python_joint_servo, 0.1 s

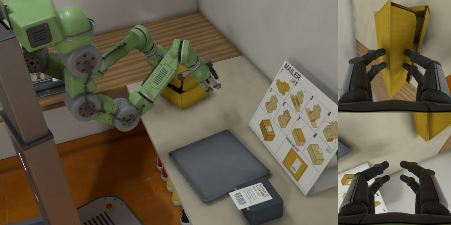R joints 4 -11 48 92 44 -116 -23, 583 -213 171, 57 5 -82, 40 86 33, 23, tips 18 -20 146, 18 20 146, -18 20 146, -18 -20 146. L joints -30 -19 62 78 20 -115 67, 532 27 146, 53 5 -84, -84 -7 -54, 40, tips 19 29 145, 18 -28 145, -18 -28 146, -18 28 145. Torso joints 700. Base. Camera -310 -1411 1134, 40 70 -59, 83 -55 -10
right.servo_j([0.077, -0.186, 0.846, 1.604, 0.774, -2.031, -0.406])
right.gripper.move(0.023)
right.move_thumb(0.018, -0.020, 0.146)
right.move_index(0.018, 0.020, 0.146)
right.move_middle(-0.018, 0.020, 0.146)
right.move_ring(-0.018, -0.020, 0.146)
left.servo_j([-0.521, -0.332, 1.086, 1.370, 0.353, -2.008, 1.176])
left.gripper.move(0.040)
left.move_thumb(0.019, 0.029, 0.145)
left.move_index(0.018, -0.028, 0.145)
left.move_middle(-0.018, -0.028, 0.146)
left.move_ring(-0.018, 0.028, 0.145)
torso.move(0.700)
base.move(0.000, 0.000, 0.000)

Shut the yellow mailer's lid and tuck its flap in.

right.servo_j([0.077, -0.188, 0.847, 1.605, 0.774, -2.032, -0.405])
left.servo_j([-0.564, -0.415, 1.004, 1.486, 0.184, -1.827, 1.136])
left.gripper.move(0.039)
left.move_thumb(0.019, 0.028, 0.145)
left.move_index(0.018, -0.026, 0.145)
left.move_middle(-0.018, -0.026, 0.146)
left.move_ring(-0.018, 0.025, 0.146)
